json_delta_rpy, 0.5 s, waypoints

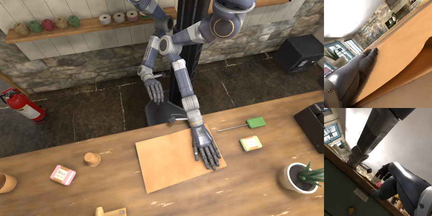R 306 65 909, 66 67 -34, 11 36 93, 42, tips 16 18 125, 21 76 126, 4 75 125, -12 76 121, -28 78 109. L 414 355 844, 31 36 -88, -57 -67 -47, 29, tips 54 -104 74, 27 -144 96, 4 -153 102, -17 -145 98, -39 -121 88. Camera 660 305 1608, -41 -26 -87, -53 85 0

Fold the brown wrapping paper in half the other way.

{"right": {"position": {"x": 0.4, "y": 0.4, "z": -0.3}, "thumb": {"thumb_x": -0.1, "thumb_y": 0.3, "thumb_z": 0.0}, "index": {"index_x": 0.2, "index_y": -0.5, "index_z": -0.1}, "ring": {"ring_x": 0.0, "ring_y": 0.5, "ring_z": -0.2}, "little": {"little_x": 0.1, "little_y": 0.1, "little_z": 0.0}}, "left": {"position": {"x": 0.2, "y": -1.3, "z": -3.4}, "rotation": {"roll": 0.1, "pitch": 0.4, "yaw": -0.1}, "thumb": {"thumb_x": 2.8, "thumb_y": 0.9, "thumb_z": 1.0}, "index": {"index_x": 0.0, "index_y": 0.1, "index_z": 0.1}, "middle": {"middle_x": 0.7, "middle_y": 0.7, "middle_z": 0.4}, "ring": {"ring_x": 0.0, "ring_y": 0.1, "ring_z": 0.1}, "little": {"little_x": -0.5, "little_y": -0.7, "little_z": -2.3}}}
